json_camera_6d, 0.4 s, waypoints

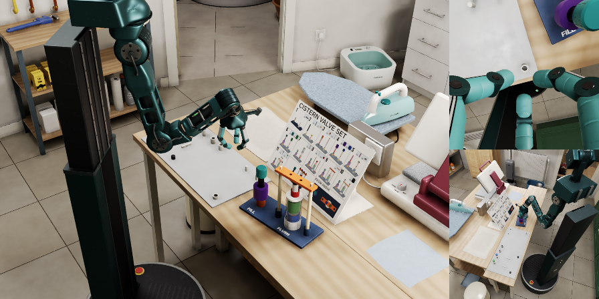R 36 -19 2075, 5 79 61, -23 60 -76, 24, tips 0 -22 151, 17 10 151, -17 10 151. Base. Camera 1431, -1 -81 -58
{"arm": {"position": [0.036, -0.019, 2.075], "rotation": [0.972, 0.103, -0.212, -0.231, 0.601, -0.765], "gripper": 0.024, "thumb": [0.000, -0.022, 0.151], "index": [0.017, 0.010, 0.151], "middle": [-0.017, 0.010, 0.151]}, "base": [0.000, 0.000, 0.000]}

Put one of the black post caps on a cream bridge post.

{"arm": {"position": [-0.066, -0.030, 2.186], "rotation": [0.996, -0.072, 0.047, 0.081, 0.598, -0.797], "gripper": 0.031, "thumb": [0.000, -0.024, 0.152], "index": [0.021, 0.012, 0.153], "middle": [-0.020, 0.012, 0.153]}, "base": [0.000, 0.000, 0.000]}
